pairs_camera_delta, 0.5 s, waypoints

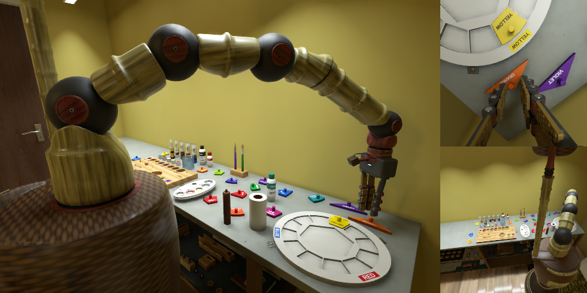R 495 202 712, 2 97 24, -9 -24 97, 24. Base. Camera 446, -3 -97 -25

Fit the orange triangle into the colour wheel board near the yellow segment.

position x=+6 y=+16 z=-2 rotation rx=+0.1 ry=-0.3 rz=-0.8 | base forward=+0 left=+0 turn_left=+0.0
